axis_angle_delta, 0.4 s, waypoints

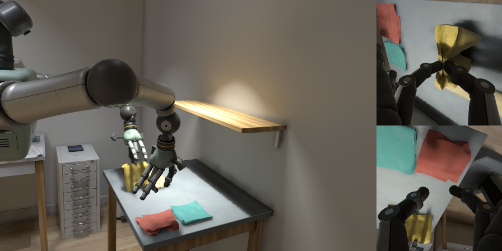R 523 -229 148, -1 14 -99, -90 -43 -5, 31, tips 0 -25 145, 23 103 129, 0 23 146, -23 98 133. L 509 82 121, 4 -53 -85, -7 84 -53, 0, tips 0 16 144, 23 -86 142, 0 -2 145, -23 -78 145. Base. Camera 227 -1034 560, 42 88 -22, 91 -41 7

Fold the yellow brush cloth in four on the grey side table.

right position: 0.0 -0.1 0.0; gripper: 3.1; thumb: 0.0 0.1 0.0; index: 0.0 0.0 0.0; middle: 0.0 0.1 0.0; ring: 0.0 0.4 -0.4
left position: -0.3 2.9 -1.5; rotation: -0.99 -0.13 0.00 6.4; gripper: 0.0; thumb: 0.0 -2.4 -1.2; index: 0.0 -0.1 0.0; middle: 0.0 3.4 -2.5; ring: 0.0 -0.1 -0.1
base: 0.0 0.0 0.0
